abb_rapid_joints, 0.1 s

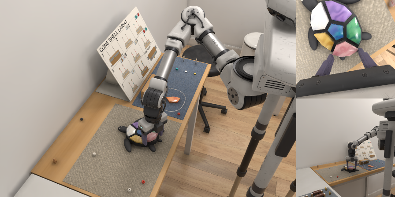R joints 52 107 -107 138 -91 66 119, 551 72 45, 0 0 -100, -58 -82 0, 70. Torso joints 640. Base. Camera 351 832 1040, 20 -69 -70, -96 -28 0
MoveAbsJ [51.7,107.1,-106.9,138.0,-90.5,66.1,119.2], vmax, fine, tool0;
g_MoveTo 70.2;
Set_torso [639.7];
Set_base [0.0,0.0,0.0];

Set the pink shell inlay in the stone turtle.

MoveAbsJ [51.3,106.6,-107.9,137.9,-91.6,65.8,119.6], vmax, fine, tool0;
g_MoveTo 60.7;
Set_base [-0.1,0.0,0.0];
